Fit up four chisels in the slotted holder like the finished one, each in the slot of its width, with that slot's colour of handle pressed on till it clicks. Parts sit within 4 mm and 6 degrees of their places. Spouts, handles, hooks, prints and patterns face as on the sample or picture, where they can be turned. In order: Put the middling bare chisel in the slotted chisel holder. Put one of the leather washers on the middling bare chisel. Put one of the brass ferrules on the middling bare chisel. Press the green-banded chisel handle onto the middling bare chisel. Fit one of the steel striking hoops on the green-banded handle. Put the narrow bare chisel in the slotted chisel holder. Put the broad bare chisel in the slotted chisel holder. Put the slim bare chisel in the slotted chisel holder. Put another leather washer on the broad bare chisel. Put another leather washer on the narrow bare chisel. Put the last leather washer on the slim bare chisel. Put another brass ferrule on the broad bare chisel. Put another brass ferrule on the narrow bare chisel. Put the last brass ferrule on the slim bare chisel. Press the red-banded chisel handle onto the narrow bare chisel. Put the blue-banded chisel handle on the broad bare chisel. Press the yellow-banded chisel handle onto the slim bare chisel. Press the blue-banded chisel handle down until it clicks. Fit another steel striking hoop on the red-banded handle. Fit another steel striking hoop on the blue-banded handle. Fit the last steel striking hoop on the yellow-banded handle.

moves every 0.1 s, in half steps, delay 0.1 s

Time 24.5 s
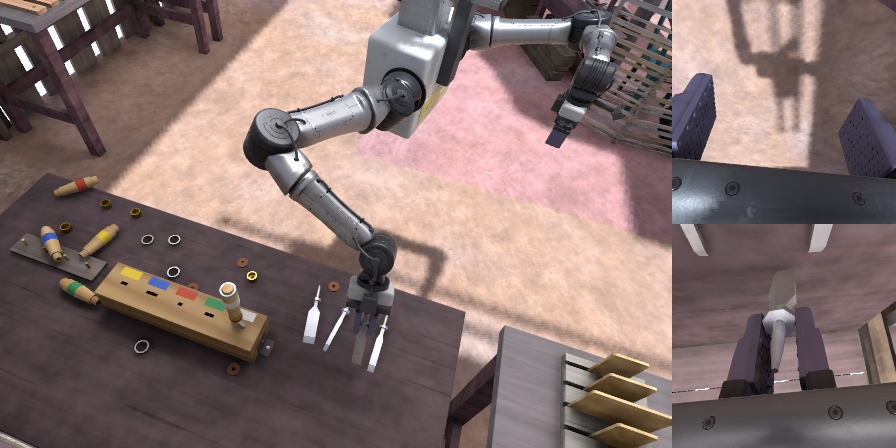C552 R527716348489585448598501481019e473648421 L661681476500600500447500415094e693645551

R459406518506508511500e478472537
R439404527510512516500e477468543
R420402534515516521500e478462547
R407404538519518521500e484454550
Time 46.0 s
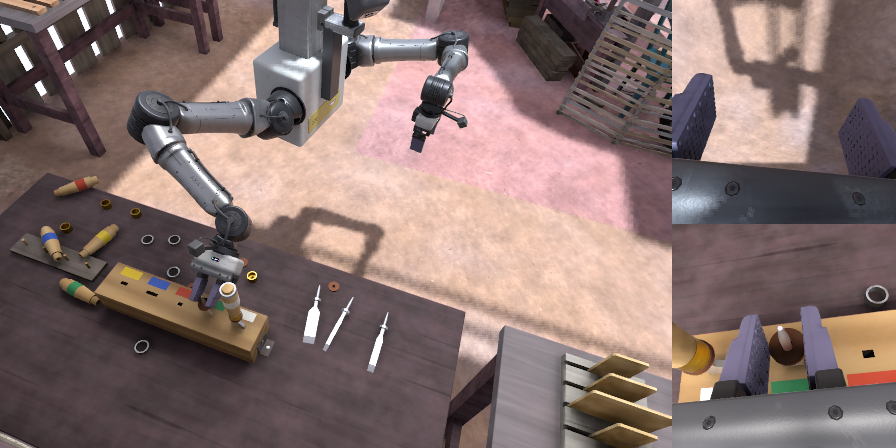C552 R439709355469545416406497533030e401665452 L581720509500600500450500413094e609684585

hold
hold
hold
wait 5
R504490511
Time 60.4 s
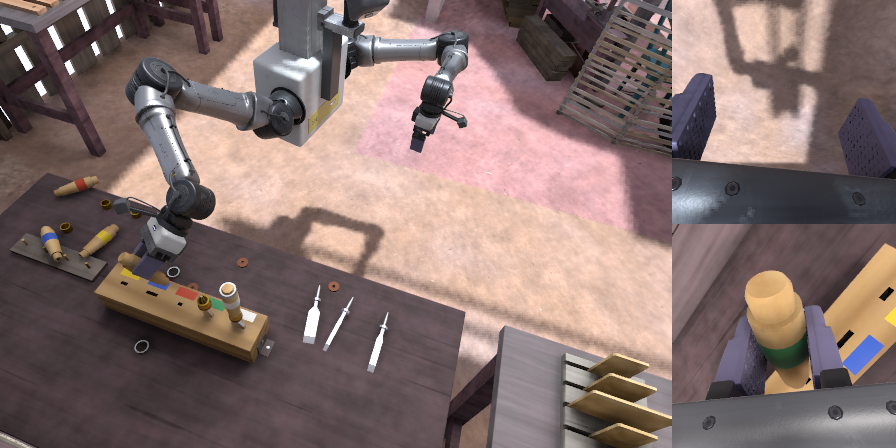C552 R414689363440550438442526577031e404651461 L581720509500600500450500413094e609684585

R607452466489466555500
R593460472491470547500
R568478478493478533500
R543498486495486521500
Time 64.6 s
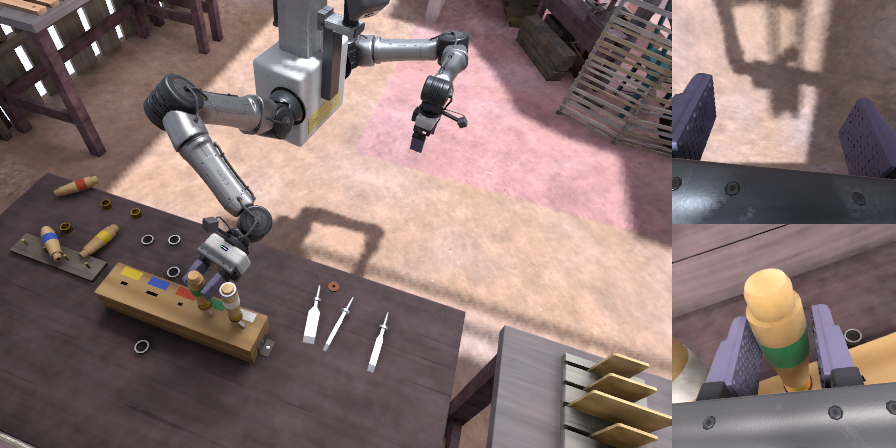C552 R439694355444516418417500556047e417651449 L581720509500600500450500413094e609684585

hold
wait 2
R505490507
R510476516
R518452527498500500500
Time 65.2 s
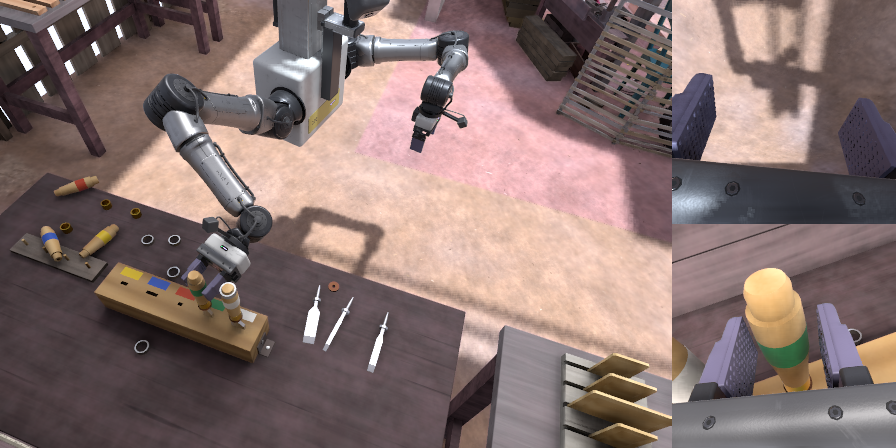C552 R439693356444516418417500556047e417649450 L581720509500600500450500413094e609684585

R523438534498502498500e490484527
R515434531497508491500e479500517
R499440520496518485500e485506508
R479444503492530476500e499506494
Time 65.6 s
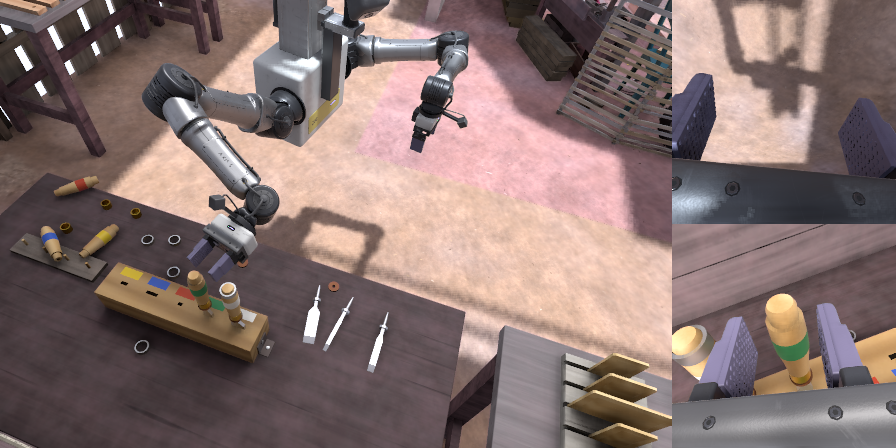C552 R443681362442517420420504559047e414648454 L581720509500600500450500413094e609684585

R467448493487542466500e511508483
R457452487486550459500
R455456487484552457500e526502476
R453462487483554455500e530502474
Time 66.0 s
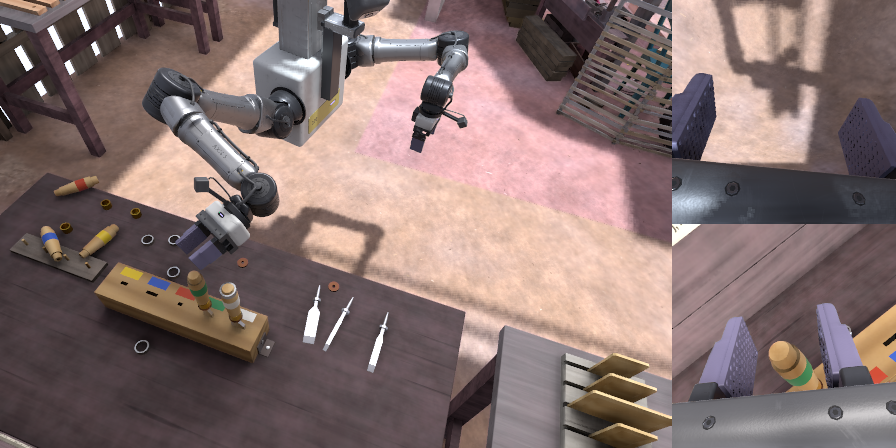C552 R436670361426528439445527579047e417649450 L581720509500600500450500413094e609684585

R455470487483556455500
R457484487485556455500
R457498487485554455500
R457514487485554455500e529518468
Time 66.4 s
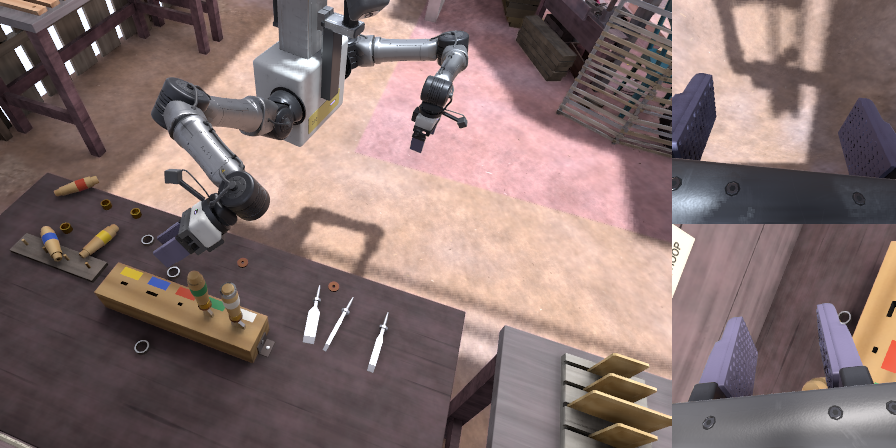C552 R427665358419548466491547588047e423653443 L581720509500600500450500413094e609684585

R459528488483554455500e533512469
R462542486483556455500e529522468
R464558486483556455500e516540462
R462576484485554455500e504554462
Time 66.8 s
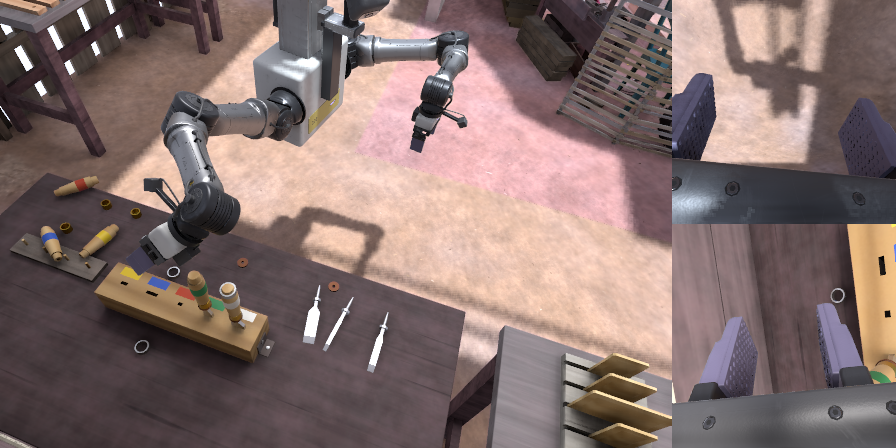C552 R418672356430571489541552575047e428658436 L581720509500600500450500413094e609684585

R464588484485554455500
R464602484485554455500
R466614483483554455500
R464628482483554455500
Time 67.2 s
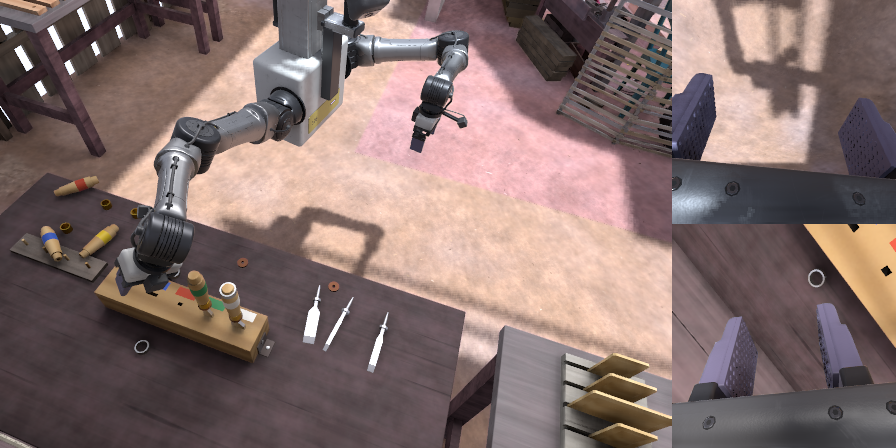C552 R411691352455589503580539546047e426671430 L581720509500600500450500413094e609684586

R466634483485554455500
R469632481486552457500
R471624481486546461500
R476606484489536470500
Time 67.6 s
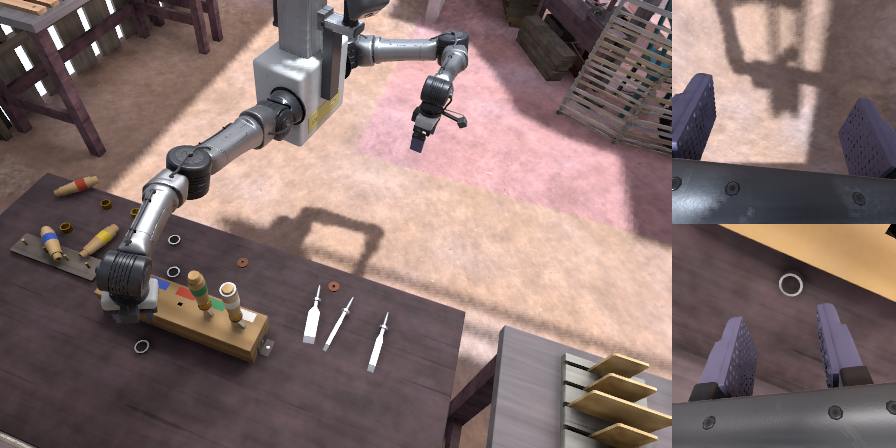C552 R404717349486599504599513509047e422689426 L581720509500600500450500413094e609684586

R485586490491524478500
R493562495496514489500e486534500
R499544496e487520508
R500522498
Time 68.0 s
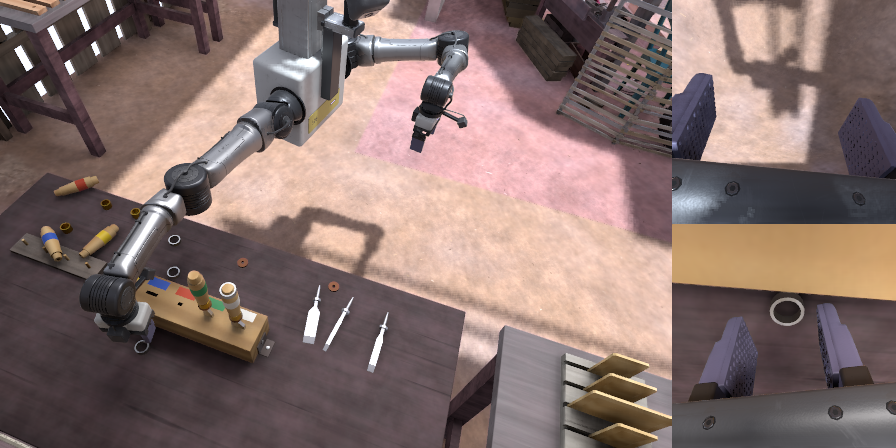C552 R401734347500600500600500492047e419697426 L581720509500600500450500413094e609684586

hold
R500500500
hold
hold
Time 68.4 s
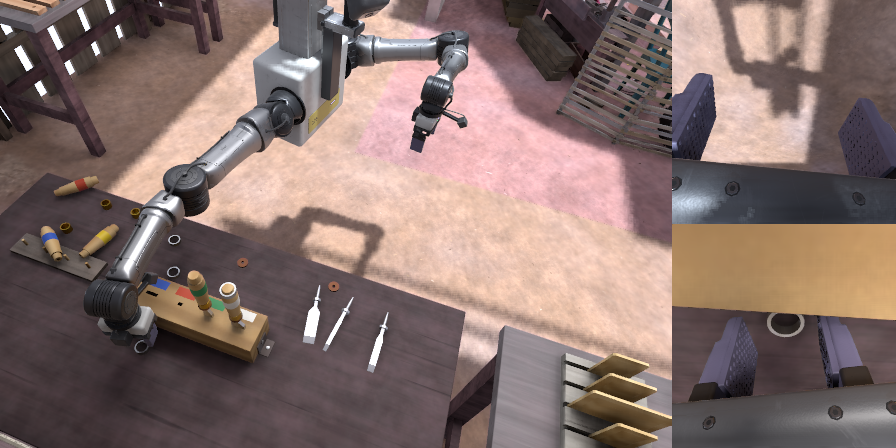C552 R402736347500600500600500493047e419697426 L581720509500600500450500413094e609684586

hold
hold
R500508500
R500518500
R500530500
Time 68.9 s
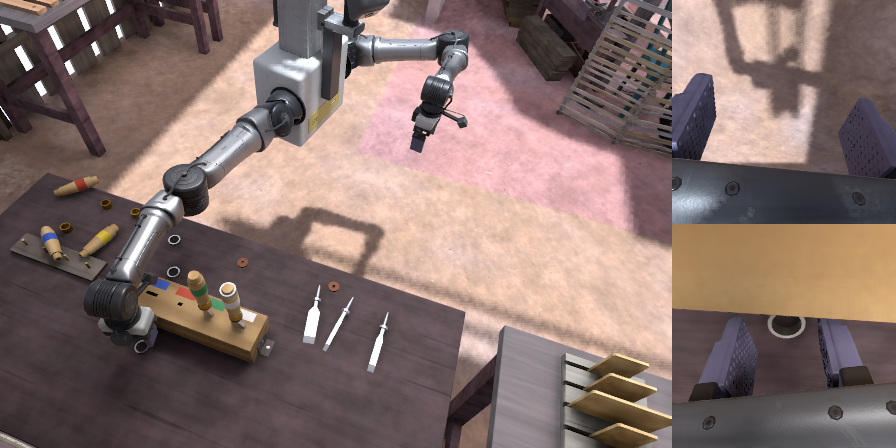C552 R401738347500600500600500493047e418698426 L581720509500600500450500413094e609684585

R500534500
R500530500
R500524500
R500514500500502500500
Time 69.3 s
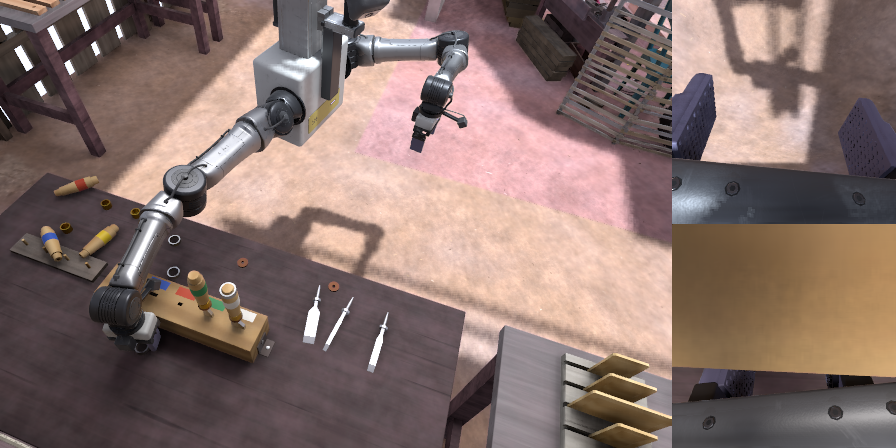C552 R401744347500600500600500493047e417699427 L581720509500600500450500413094e609684585

hold
R500500500
R500500500500500500460
R500500500500500500460
R500500500500500500460
hold
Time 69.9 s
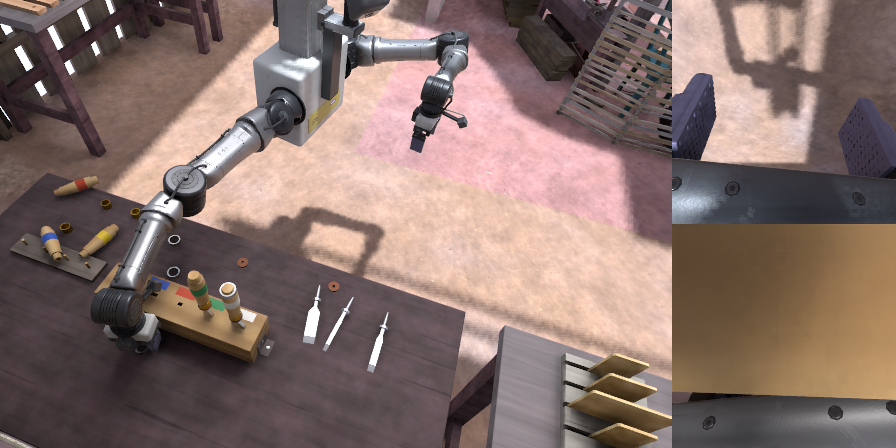C552 R401744347500600500600500492046e417699427 L581720509500600500450500413094e609684585

R500500500500500500460
R500500500500500500464
hold
hold
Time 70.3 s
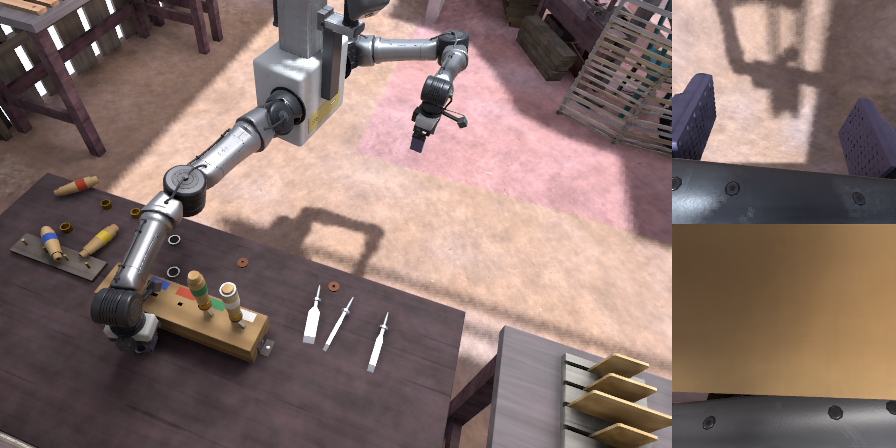C552 R401744347500600500600500492030e417699427 L581720509500600500450500413094e609684585

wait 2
R500496500 L500498500
R500488500e498490502 L500488500e500490500
R500476500e498476502 L500476500e500476500
R500464500e500462500 L500464500e500462500
R500454498e502458500 L500454500e498456500
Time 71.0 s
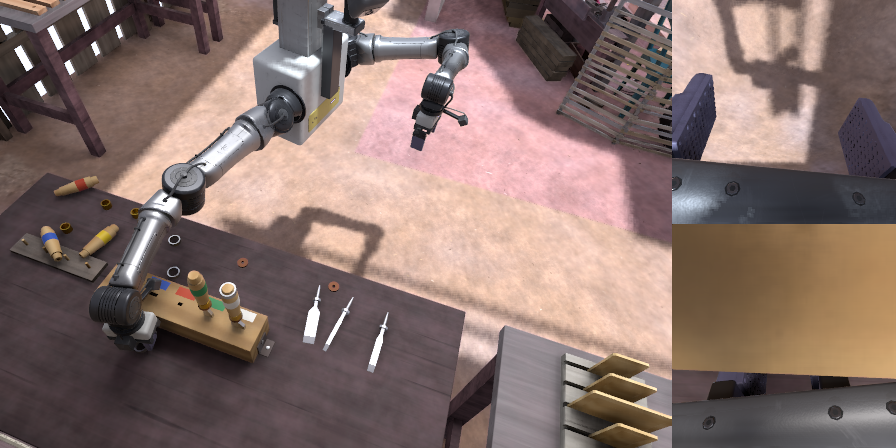C552 R401741347500600500600500492030e417695427 L581717509500600500450500413094e609680585

R500446498e502456500 L500446500e498452500
R500446500e500454500 L500446500e498450500
R500454500e500456500 L500454500e500454500
R500454500e500454500 L500454500e500454500
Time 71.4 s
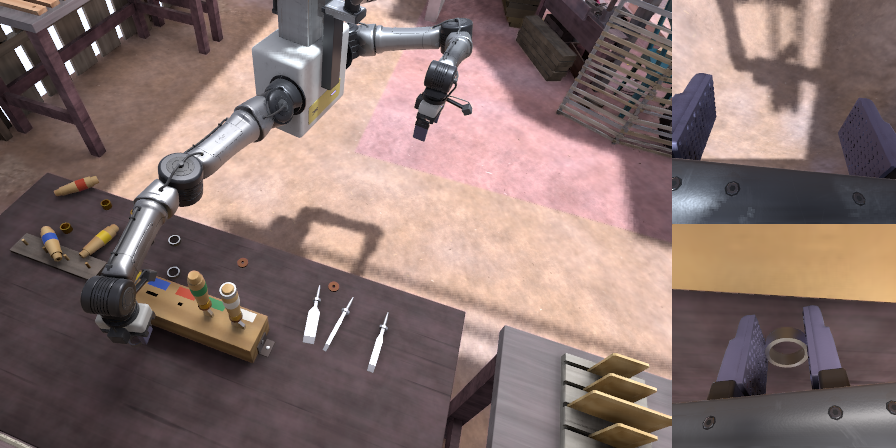C552 R401730347500600500600500492030e417686427 L581706509500600500450500413094e608670586

R500454500e500452500 L500454500e500454500
R498452500e500452500 L500454498e500454500
R500452500e500454500 L500454500e500454500
R500454500e500454500 L500454500e500454500
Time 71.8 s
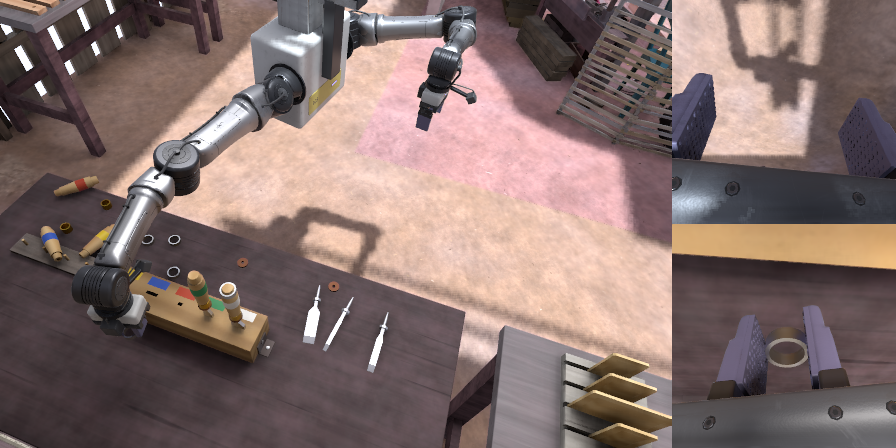C552 R401721347500600500600500492030e417676427 L581697509500600500450500413094e609661585

R500456500e500454500 L500456500e500454500
R500454500e500454500 L500454500e500454500
R500454500e500454500 L500454500e500454500
R500454500e500454500 L500454500e500454500
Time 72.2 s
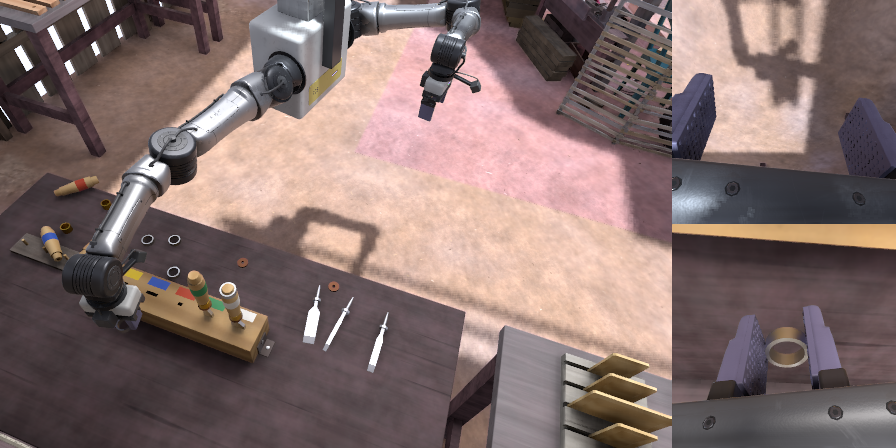C552 R401711347500600500600500492030e417666427 L581687509500600500450500413094e608651585

R500458500e500456500 L500458500e500456500
R500462500e500458500 L500462500e500460500
R500474500e498462500 L500474500e502468500
R500486500 L500488500
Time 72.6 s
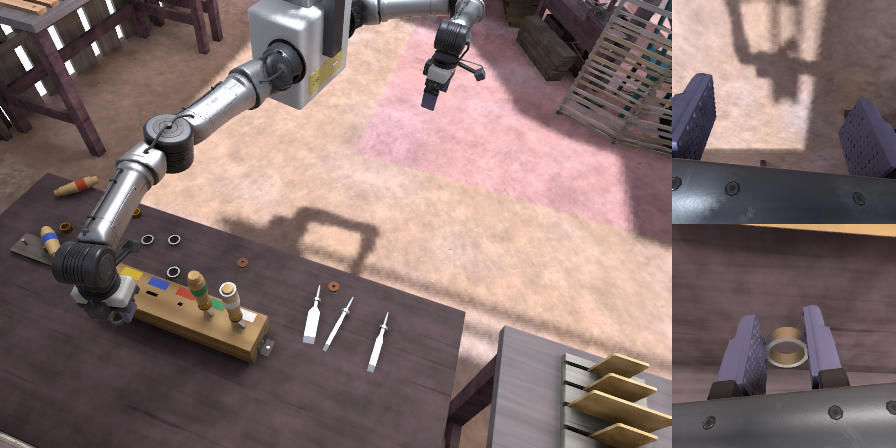C552 R401703347500600500600500492030e417658427 L581679509500600500450500413094e609643585

hold
R500502500
hold
hold
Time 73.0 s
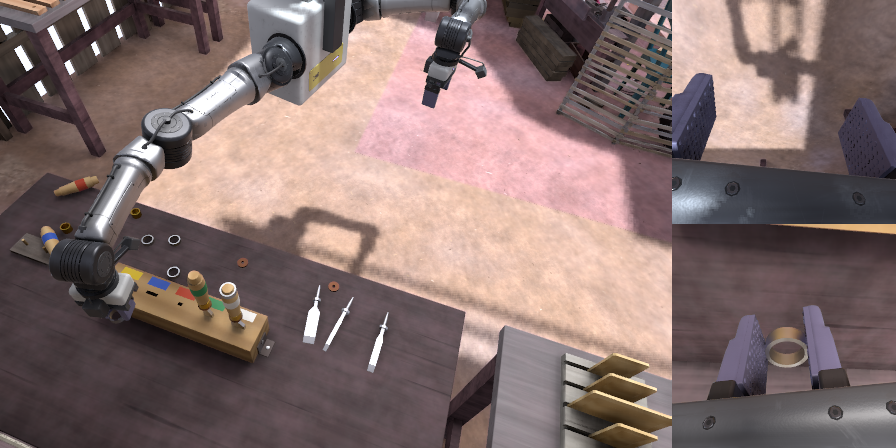C552 R401702347500600500600500492030e417657427 L581678509500600500450500413094e609642585

R510490502
R521478507500498500500
R538456514500494500500
R553436522500488500500
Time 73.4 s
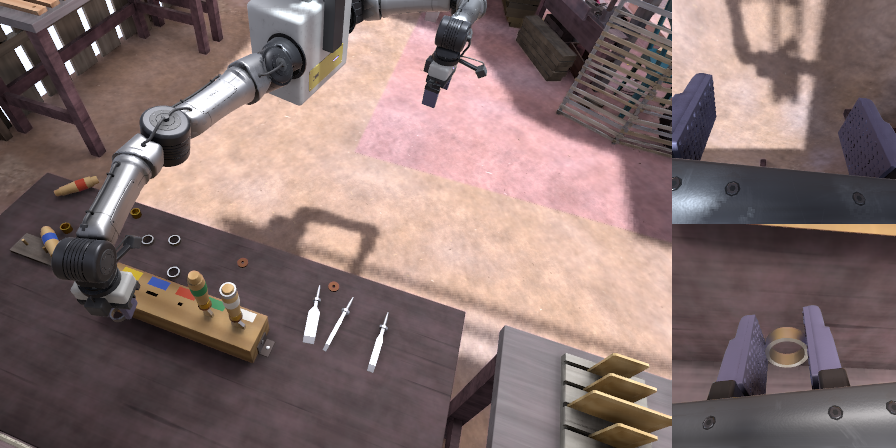C552 R404699348500600500600500493030e414653429 L581678509500600500450500413094e609642585

R567422527500476500500
R574418530500466500500
R584422533500456498500
R592432535500452498500
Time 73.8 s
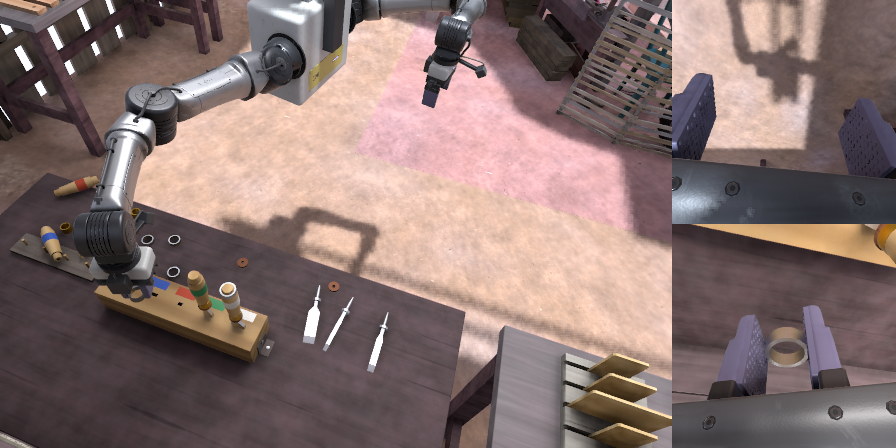C552 R418684353499600500599501511030e409643435 L581678509500600500450500413094e609642585

R590450530500456498500
R583468523502464500500
R562490516502474500500
R539510510500484498500
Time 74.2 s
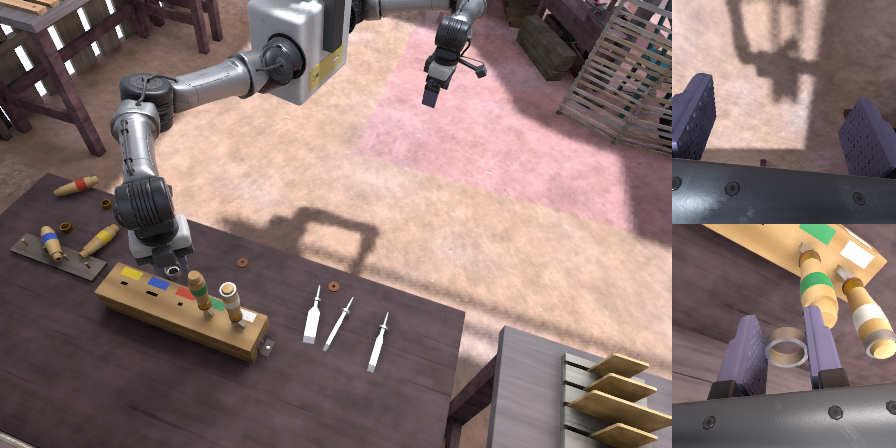C552 R435675359499600500592501539030e409641435 L581678509500600500450500413094e609642585

R517524505500492498500
R506524501
R502516500
R500506500
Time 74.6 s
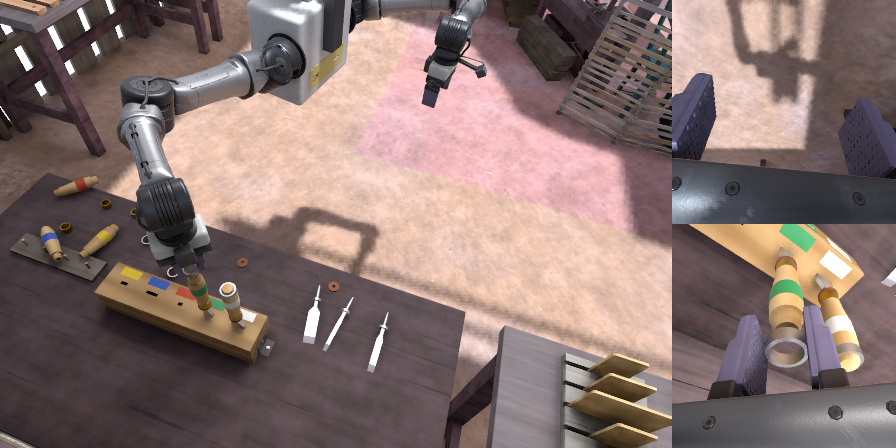C552 R439679360500600500590500544030e409642435 L581678509500600500450500413094e609642585

hold
hold
R498506498
R499512496
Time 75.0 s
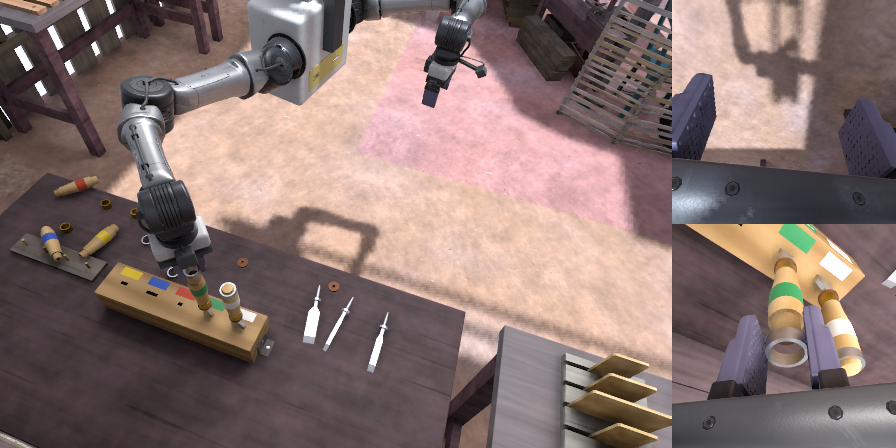C552 R439680360500600500590500544030e409642435 L581678509500600500450500413094e609642585

R500516498
R500514500
R500514500
R500512500500500500510
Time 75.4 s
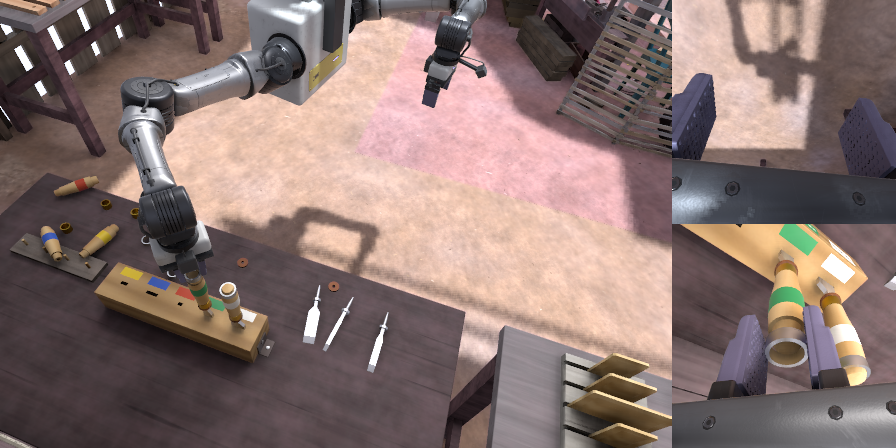C552 R439682359500600500590500544030e408643435 L581678509500600500450500413094e609642585

R500512500
hold
hold
hold
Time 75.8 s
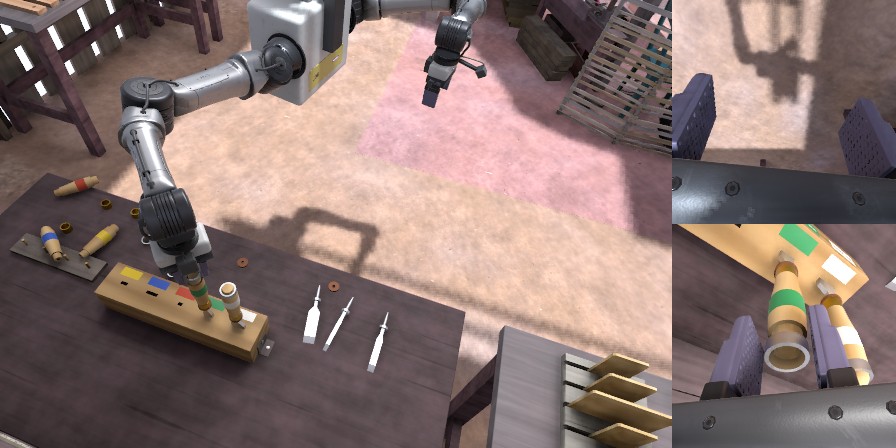C552 R439684360500600500590500544040e408644435 L581678509500600500450500413094e609642585

hold
R500496498
R503490496
R505480491
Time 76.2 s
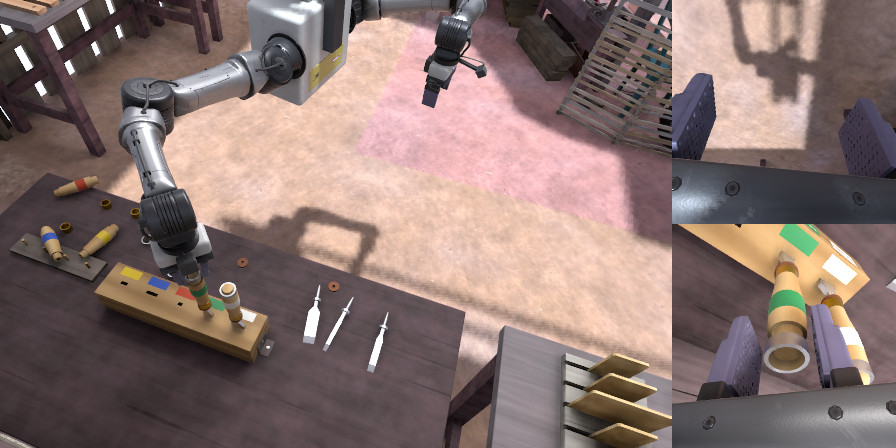C552 R439683359500600500590500544040e409644435 L581678509500600500450500413094e609642585

R506474487
R506474487
R503484492e511494494
Re504494499
